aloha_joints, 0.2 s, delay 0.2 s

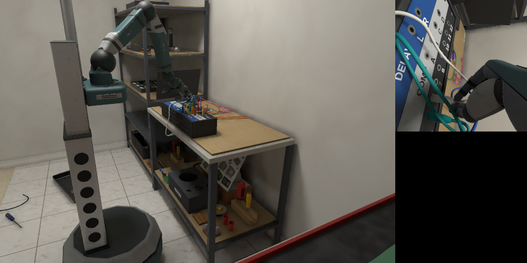R joints -18 41 125 -40 -50, 577 150 946, 53 -31 -79, 56 82 5, 0, tips 15 36 124, 16 57 125, 7 44 73. Torso joints 735. Base. Camera -72 -1338 1339, 40 85 -35, 91 -42 0
[-0.311, 0.719, 2.187, -0.695, -0.874, 0.00, 0.015, 0.036, 0.124, 0.016, 0.057, 0.125, 0.007, 0.044, 0.073, 0.735, 0.000, 0.000, 0.000]

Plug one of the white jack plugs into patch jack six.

[-0.309, 0.726, 2.182, -0.698, -0.876, 0.12, 0.016, 0.027, 0.124, 0.016, 0.063, 0.125, 0.007, 0.044, 0.074, 0.736, 0.000, 0.000, 0.000]
